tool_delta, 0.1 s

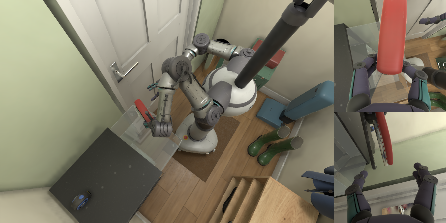R -72 677 373, -74 -5 -67, -8 -98 16, 76, tips 0 -44 96, 8 43 97, -8 43 97. L -71 685 234, -33 82 47, 82 0 57, 22, tips 0 16 95, 8 -17 97, -8 -17 96. Camera 1708, 1 92 38, 100 -1 0

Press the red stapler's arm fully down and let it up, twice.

R500500499500500501500t500499500i500500500m500501500 L477490538505500493485t500469479i500531480m500529486
